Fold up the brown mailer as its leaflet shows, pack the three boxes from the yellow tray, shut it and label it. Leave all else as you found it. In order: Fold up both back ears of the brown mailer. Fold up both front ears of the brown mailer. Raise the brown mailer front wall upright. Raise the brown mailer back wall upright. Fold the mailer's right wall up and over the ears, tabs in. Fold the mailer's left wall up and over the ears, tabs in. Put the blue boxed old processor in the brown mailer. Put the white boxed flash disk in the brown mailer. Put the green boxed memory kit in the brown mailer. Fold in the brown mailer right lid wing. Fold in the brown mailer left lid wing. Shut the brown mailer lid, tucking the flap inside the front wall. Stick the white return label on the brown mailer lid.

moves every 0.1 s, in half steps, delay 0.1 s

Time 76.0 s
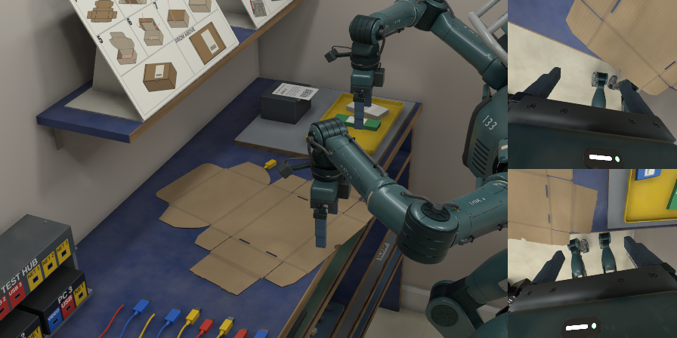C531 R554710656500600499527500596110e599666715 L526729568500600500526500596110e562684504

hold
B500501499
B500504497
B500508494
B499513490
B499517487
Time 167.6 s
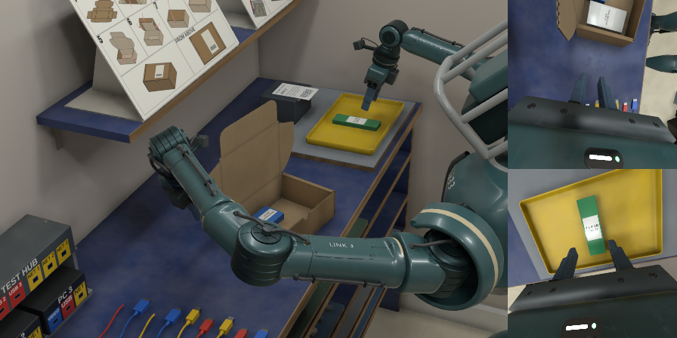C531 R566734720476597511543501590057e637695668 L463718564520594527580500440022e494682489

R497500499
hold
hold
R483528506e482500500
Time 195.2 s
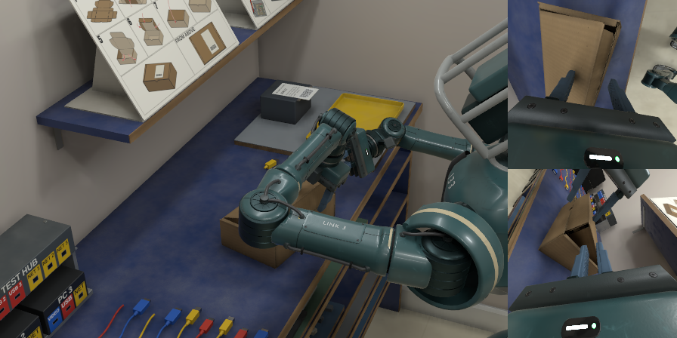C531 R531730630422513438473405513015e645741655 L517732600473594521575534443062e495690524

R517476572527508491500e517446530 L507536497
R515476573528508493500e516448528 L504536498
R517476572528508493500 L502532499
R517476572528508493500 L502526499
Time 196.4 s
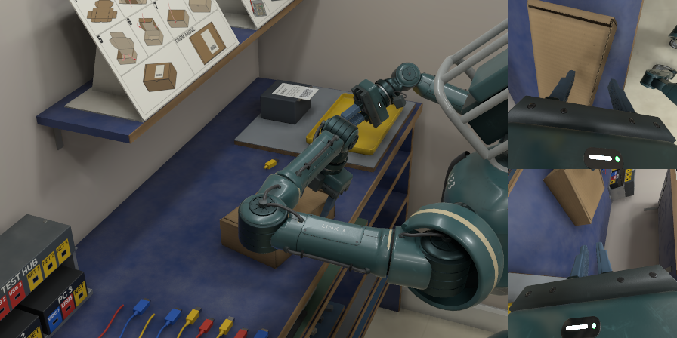C531 R538720658420542458463409480015e650724664 L518735599473594521575534443062e494692524

hold
hold
hold
R499502498
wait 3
R499496549500518496503 L485480487506502488488
R500492598499534489504 L468462475510504475475
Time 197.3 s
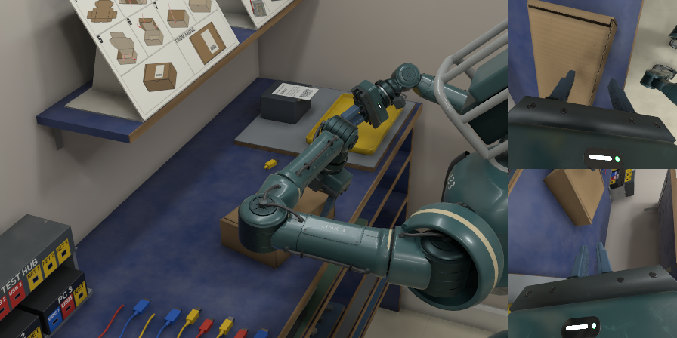C531 R538721659420543458462409481015e650724664 L518735599474594521575533443062e494692521

R501490617500540487500e504466509 L458470473511506472500
R502492619500542487500e495468509 L456486481510506475473
R500492620500542487500e488472508 L453498485509504478500
R498494616500542487504e478474509 L448502485509504478478
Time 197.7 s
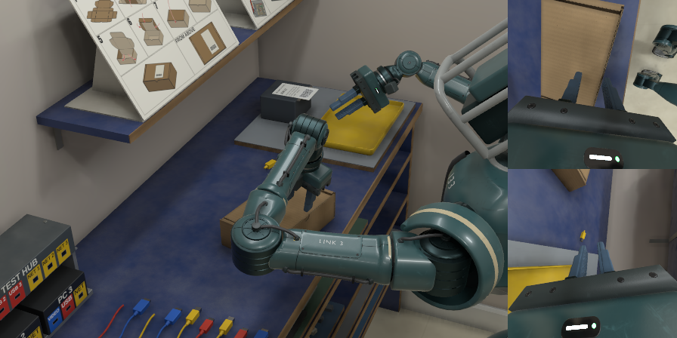C531 R539719684415551484450414494019e649717666 L509729594494595529579523442030e491695506

R499492618500542487500e469474508 L446504484509504478500
R501492617500542487500 L448504485509504478483
R500492615500542487500 L448504485509506478500
R500492615502542486505 L451504486509504478500
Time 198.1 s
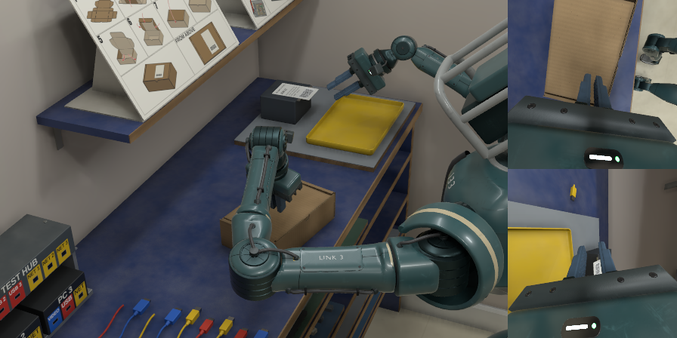C531 R539717706419558506443419509023e643713667 L499730591509593535580515441004e491699499

R499492618502542486500 L471502490505502487500
R499494609500540487500 L489500496
R499496567500526491500 L500500500500500500500
R501498524
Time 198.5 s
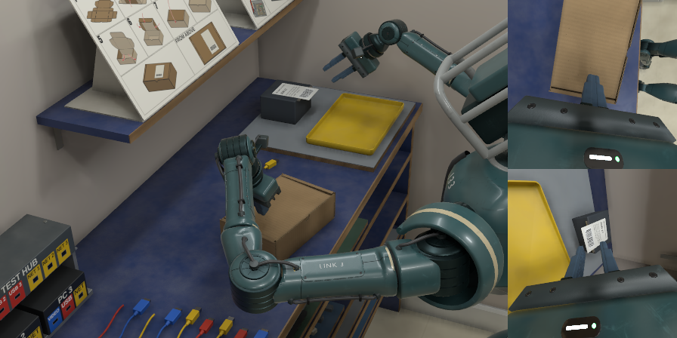C531 R539716733432566531440425529028e627704667 L492730589519590539580509440000e491702496

hold
hold
hold
R486532498507498514500
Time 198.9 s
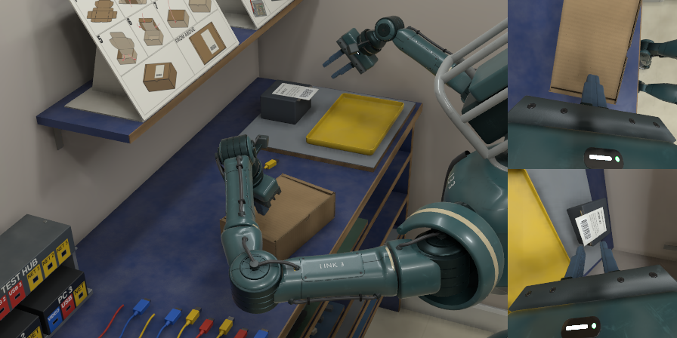C531 R539715734433567532440425529028e627703667 L492730589519590539580509440000e491702496

R474564497513498527500
R472574502515500531500
R470558508515500531500
R469542513509500522500
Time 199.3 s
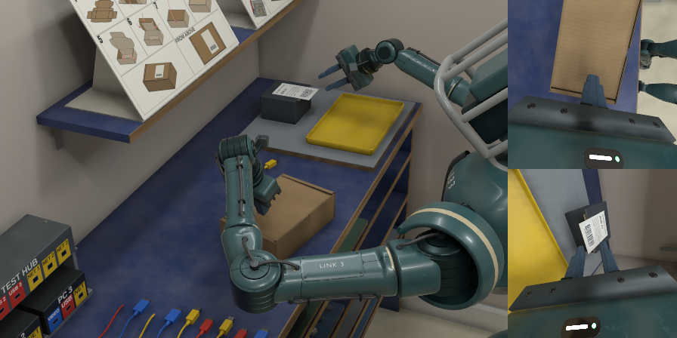C531 R534727734422550537454414521028e632717666 L492730589519590539580509440000e491702496

R468532516504500513500
R469518513
R474510510503500501480
R486500507
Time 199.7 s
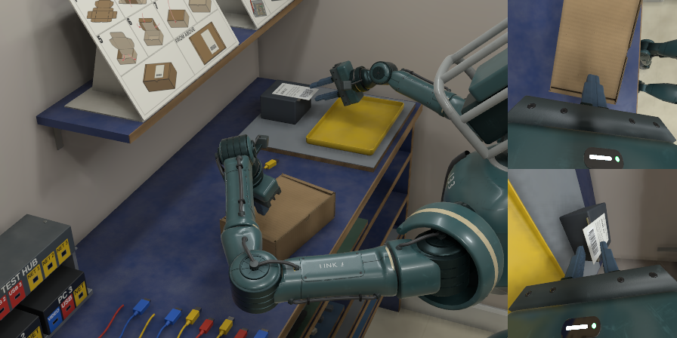C531 R528733737418542538462409519028e627720664 L492730589519590539580509440000e491702496

R495496504500500500500
hold
hold
hold
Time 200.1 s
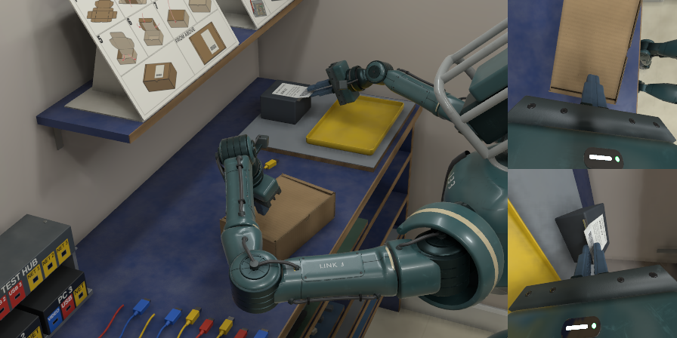C531 R526733738418542538462409518007e624719664 L492730589519590539580509440000e491702496

R500500500500500500493
hold
hold
hold
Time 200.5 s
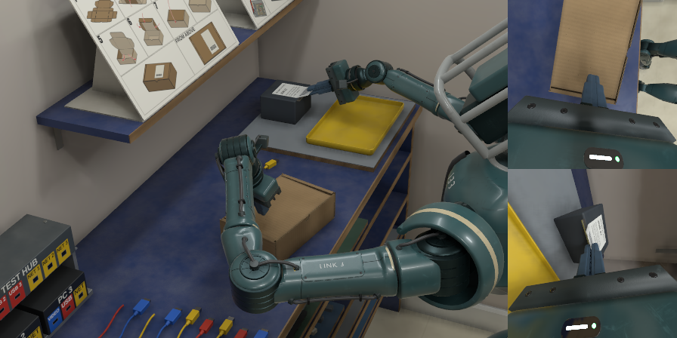C531 R526732738417541539463409517000e623719664 L492730589519590539580509440000e491702496

hold
hold
R505474497
R510436493498502496500
R515398486499504498500e527458514
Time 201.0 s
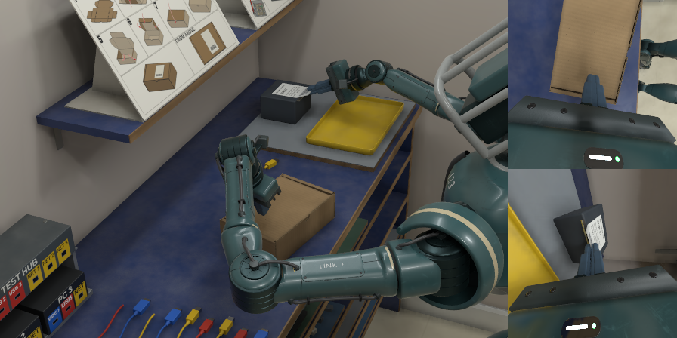C531 R527728738418541539463409518000e625716665 L492731589519590539580509440000e491702496

R516394472498506501500e534458515
R518428440498506501500
R519466406500504500500
R521492388499504498500
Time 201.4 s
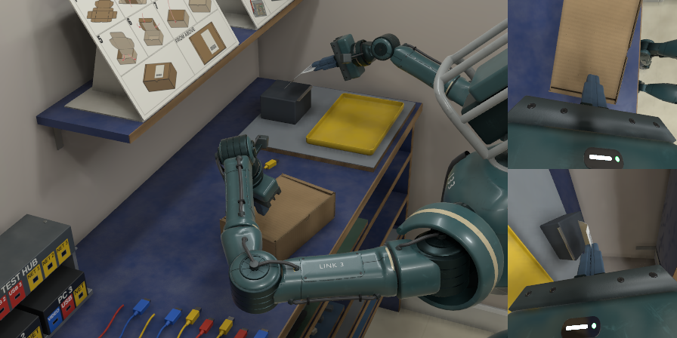C531 R530710728420542542463409520000e636712667 L492730589519590539580509440000e491702496

R521498379
R520502375498504501500
R520502375
R517502374500504500500
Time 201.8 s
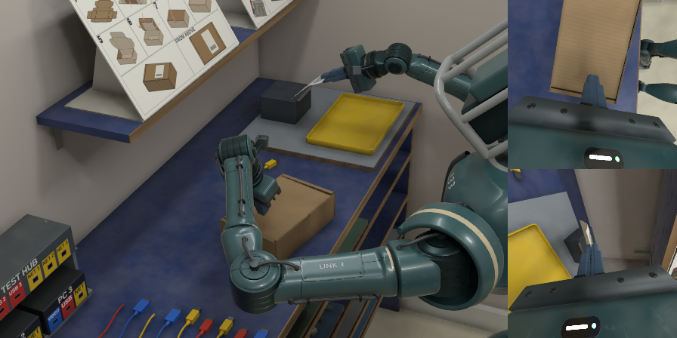C531 R535709702421542545464409521000e648714667 L492730589519590539580509440000e491702496

R513504374499504498500
R502506375499504498500
R491508376500504500500
R478510375498504501500
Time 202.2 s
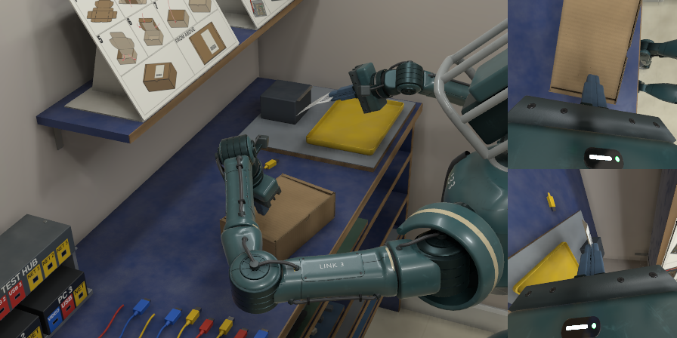C531 R537710676423542548464409522000e644717666 L492730589519590539580509440000e491702496

R470510377497504499500
R459512382499504498500
R450514387500504500500
R446516388500504500500
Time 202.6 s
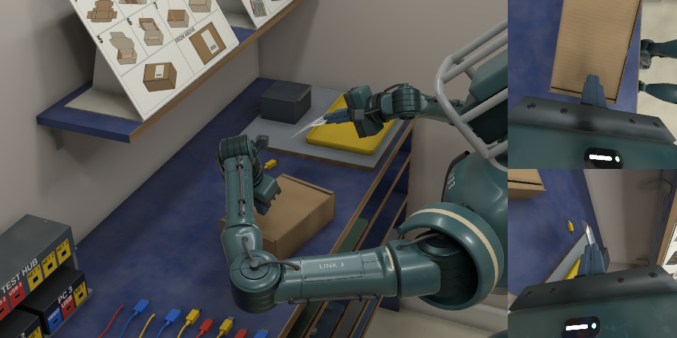C531 R529712650424542550465409524000e621721663 L492730589519590539580509440000e491702496

R444516389500504500500
R444514389500504500500
R444514389499504498500
R444514389500504500500
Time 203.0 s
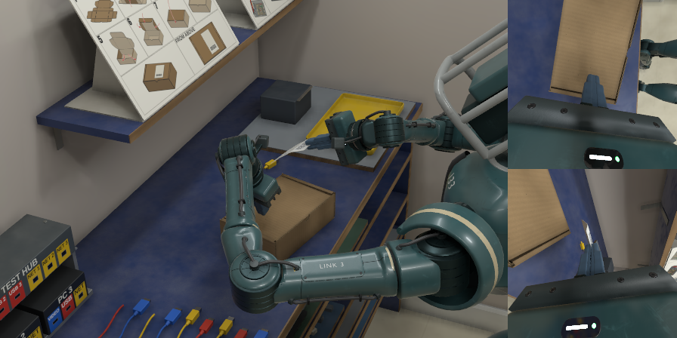C531 R517715626426542553466409525000e596722650 L492730589519590539580509440000e491702496

R445516391500504500500
R464510424
R485504469
R499500498 L501500502
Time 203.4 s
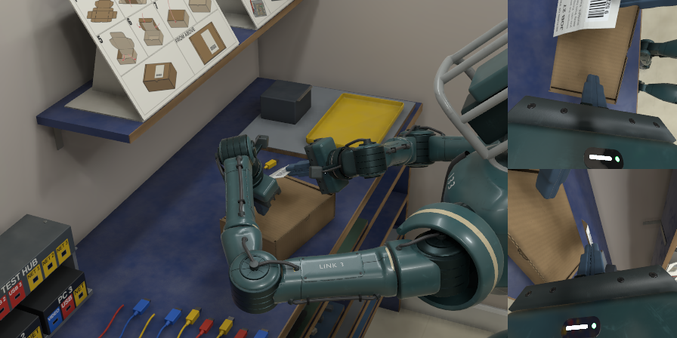C531 R508718607428542555467409526000e583722637 L492730588519590539580509440000e491702496

R501500502500500500500
hold
hold
hold
